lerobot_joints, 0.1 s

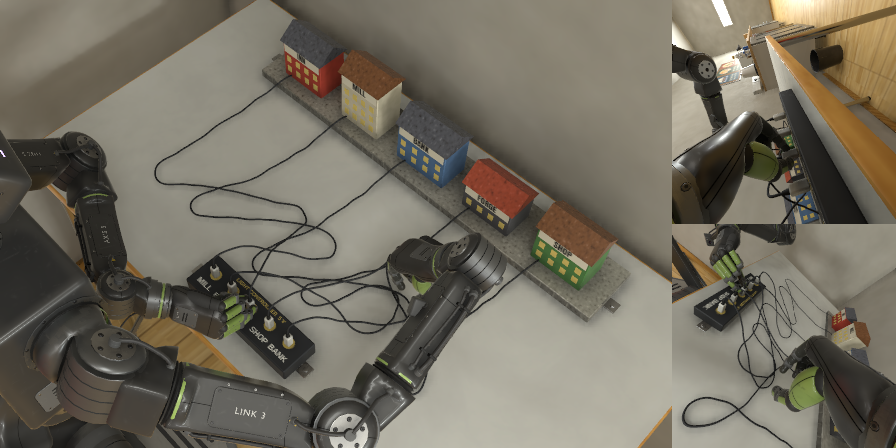R joints 56 48 -34 70 94 -100 -75, 505 -333 137, 2 -1 -100, 0 100 -1, 11, tips 14 28 124, 15 65 126, 6 43 74, -10 40 66, -22 39 59. L joints 47 13 -107 121 -31 -71 10, 322 -124 53, 91 -9 -41, 7 100 -6, 0, tips 14 -36 124, 16 -58 126, 7 -45 63, -10 -43 56, -22 -41 51. Torso joints 346. Base. Camera -48 -745 1337, 39 41 -83, 72 -70 -1
{"right_j1.pos": 56.1, "right_j2.pos": 47.7, "right_j3.pos": -33.5, "right_j4.pos": 70.5, "right_j5.pos": 94.0, "right_j6.pos": -100.0, "right_j7.pos": -75.1, "right_grip.pos": 12, "right_thumb_x.pos": 14.4, "right_thumb_y.pos": 28.0, "right_thumb_z.pos": 124.3, "right_index_x.pos": 15.5, "right_index_y.pos": 65.2, "right_index_z.pos": 125.7, "right_middle_x.pos": 6.3, "right_middle_y.pos": 43.4, "right_middle_z.pos": 73.8, "right_ring_x.pos": -10.1, "right_ring_y.pos": 40.2, "right_ring_z.pos": 66.3, "right_little_x.pos": -21.5, "right_little_y.pos": 39.0, "right_little_z.pos": 58.9, "left_j1.pos": 47.1, "left_j2.pos": 13.2, "left_j3.pos": -107.2, "left_j4.pos": 121.4, "left_j5.pos": -30.7, "left_j6.pos": -70.9, "left_j7.pos": 10.2, "left_grip.pos": 0, "left_thumb_x.pos": 13.8, "left_thumb_y.pos": -36.4, "left_thumb_z.pos": 124.2, "left_index_x.pos": 16.0, "left_index_y.pos": -57.9, "left_index_z.pos": 125.9, "left_middle_x.pos": 6.7, "left_middle_y.pos": -44.9, "left_middle_z.pos": 63.1, "left_ring_x.pos": -10.2, "left_ring_y.pos": -43.2, "left_ring_z.pos": 56.4, "left_little_x.pos": -22.1, "left_little_y.pos": -41.4, "left_little_z.pos": 51.2, "t1.pos": 346.1, "forward.pos": 0.0, "left.pos": 0.0, "turn_left.pos": 0.0}

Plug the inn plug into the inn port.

{"right_j1.pos": 56.2, "right_j2.pos": 47.6, "right_j3.pos": -33.6, "right_j4.pos": 70.3, "right_j5.pos": 93.9, "right_j6.pos": -100.0, "right_j7.pos": -75.2, "right_grip.pos": 11, "right_thumb_x.pos": 14.5, "right_thumb_y.pos": 28.1, "right_thumb_z.pos": 124.3, "right_index_x.pos": 15.4, "right_index_y.pos": 65.0, "right_index_z.pos": 125.6, "right_middle_x.pos": 6.2, "right_middle_y.pos": 43.2, "right_middle_z.pos": 73.4, "right_ring_x.pos": -10.1, "right_ring_y.pos": 40.2, "right_ring_z.pos": 66.3, "right_little_x.pos": -21.5, "right_little_y.pos": 39.2, "right_little_z.pos": 58.4, "left_j1.pos": 46.9, "left_j2.pos": 13.6, "left_j3.pos": -107.5, "left_j4.pos": 120.5, "left_j5.pos": -30.4, "left_j6.pos": -70.5, "left_j7.pos": 10.6, "left_grip.pos": 0, "left_thumb_x.pos": 17.8, "left_thumb_y.pos": -62.6, "left_thumb_z.pos": 113.1, "left_index_x.pos": 20.8, "left_index_y.pos": -30.2, "left_index_z.pos": 112.8, "left_middle_x.pos": 6.7, "left_middle_y.pos": -44.9, "left_middle_z.pos": 63.0, "left_ring_x.pos": -10.2, "left_ring_y.pos": -43.2, "left_ring_z.pos": 55.4, "left_little_x.pos": -21.2, "left_little_y.pos": -41.0, "left_little_z.pos": 51.8, "t1.pos": 345.8, "forward.pos": 0.0, "left.pos": 0.1, "turn_left.pos": 0.0}
